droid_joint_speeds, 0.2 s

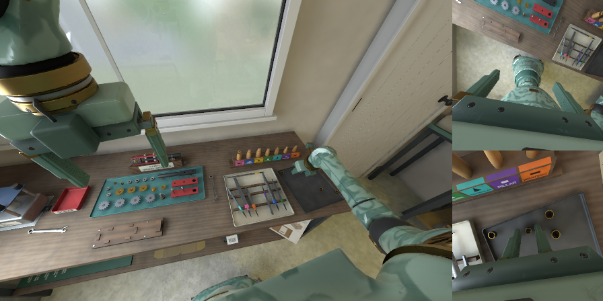R joints 12 38 3 80 60 -81 23, 468 -506 719, 33 -5 -94, -14 -99 0, 29. L joints 145 29 -105 120 159 -95 111, 339 86 1156, 1 -1 -100, 0 -100 1, 110. Torso joints 313. Base. Camera 152 -25 1349, 65 -21 -73, -30 -95 0

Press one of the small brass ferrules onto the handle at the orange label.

[0.01, 0.00, -0.01, -0.02, 0.00, 0.01, -0.01, 1.00, 0.00, 0.00, 0.00, 0.00, 0.00, 0.00, 0.00, 0.00, 0.000, 0.000, 0.000, 0.00]
